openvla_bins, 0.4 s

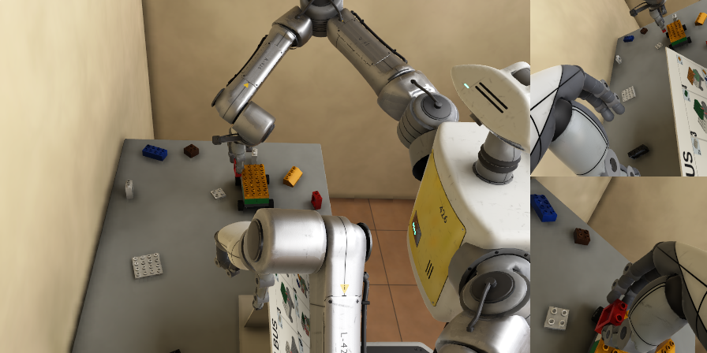R -72 -35 1495, -7 75 66, -18 -66 73, 26, tips 15 28 134, 26 70 135, 6 71 135, -11 47 60. L -27 159 885, -5 75 66, 48 60 -64, 67, tips 12 -9 134, 25 -92 136, 7 -92 135, -11 -43 71. Base. Camera 1076, 6 -75 -66

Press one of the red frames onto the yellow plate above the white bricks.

170 112 154 127 137 138 27 128 128 128 128 128 128 128 128 128 128 128 128 128 128 128 128 128 128 164 128 128 128 128 128 128 128 128 128 128 128 128 128 128 128
